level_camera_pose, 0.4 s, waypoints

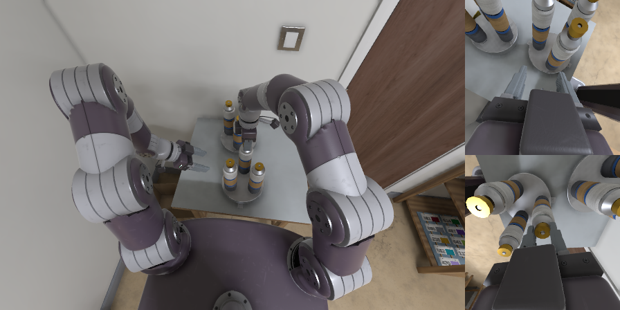R 57 601 440, 1 100 0, -2 0 100, 31. L -112 633 380, 69 71 16, 23 1 -97, 62. Base. Camera 839, 0 84 54, 100 0 0
R514650360501600500498500600031 L472658345569571516523501403062 B500500500

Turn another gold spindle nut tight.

R514650360501600500578499562023
